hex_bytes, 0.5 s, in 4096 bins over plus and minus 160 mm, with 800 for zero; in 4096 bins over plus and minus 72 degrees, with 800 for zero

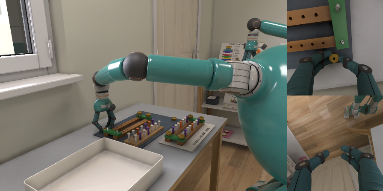R 612 200 1305, 0 100 0, -80 0 -60, 30, tips 0 -24 145, 12 23 147, -12 23 147. L -191 421 968, 0 100 -1, -73 -1 -68, 15, tips 0 16 144, 12 -15 145, -12 -17 146. Base. Camera 445, -1 27 96, 100 2 0

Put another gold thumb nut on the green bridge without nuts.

800800800800800800C3E80080080080080080080080080084681B576801800792FFC8007F37F68008107F98008207F9800800800
